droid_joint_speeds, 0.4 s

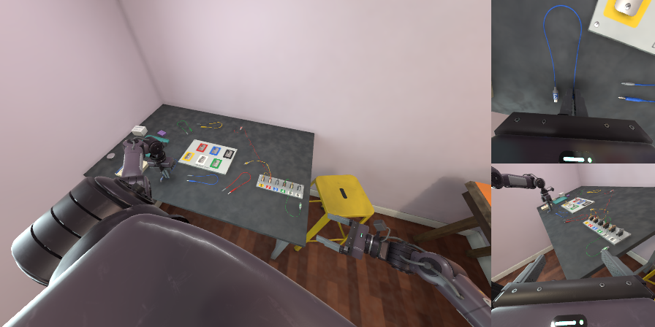R joints 37 55 -69 88 -36 36 -141, 440 -98 917, 3 92 -39, 97 -13 -22, 110. L joints 11 42 47 38 -62 -72 -149, 304 668 807, -9 -4 -100, 47 -88 0, 4. Torso joints 833. Base. Camera 118 44 1537, 52 34 -78, 55 -84 0

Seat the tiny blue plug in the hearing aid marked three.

[0.00, 0.00, 0.00, -0.01, 0.00, 0.00, 0.00, 0.00, 0.03, -0.42, 0.77, 0.98, -0.72, -0.75, 0.31, 1.00, 0.001, 0.000, 0.000, 0.000]
